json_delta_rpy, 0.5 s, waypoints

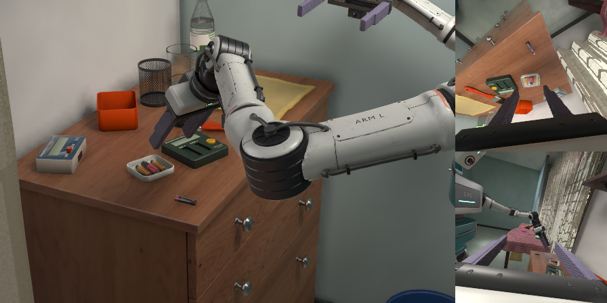R 468 -225 278, 5 100 -7, 100 -4 6, 128. L 643 125 113, 58 -24 -78, 38 93 0, 65. Camera -57 1214 728, 42 -79 -45, -88 -47 0

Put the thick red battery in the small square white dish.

{"done": true}
